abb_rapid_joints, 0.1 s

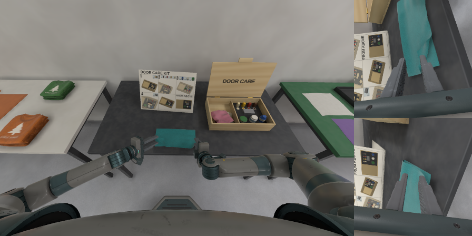R joints 36 38 -95 124 -21 -83 6, 494 -121 57, 79 8 -60, -61 1 -79, 24. L joints 11 49 -57 117 1 -25 149, 508 135 57, 65 -57 -50, -57 7 -82, 31. Torso joints 851. Base. Head 0 52. Camera 129 1 769, 62 0 -79, 0 -100 0
T_ROB_R: MoveAbsJ [36.0,37.6,-95.3,124.0,-20.5,-83.4,5.7], vmax, fine, tool0;
T_ROB_R: g_MoveTo 24.0;
T_ROB_L: MoveAbsJ [10.9,49.0,-56.6,116.5,0.7,-25.2,148.8], vmax, fine, tool0;
T_ROB_L: g_MoveTo 30.6;
Set_torso [851.0];
Set_base [0.0,0.0,0.0];
Set_head [0.0,51.9];

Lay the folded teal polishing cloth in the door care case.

T_ROB_R: MoveAbsJ [35.4,38.1,-95.9,127.1,-21.3,-85.9,5.2], vmax, fine, tool0;
T_ROB_R: g_MoveTo 27.0;
T_ROB_L: MoveAbsJ [8.2,50.7,-54.2,118.9,1.5,-25.0,147.7], vmax, fine, tool0;
Set_base [-0.1,0.0,0.0];
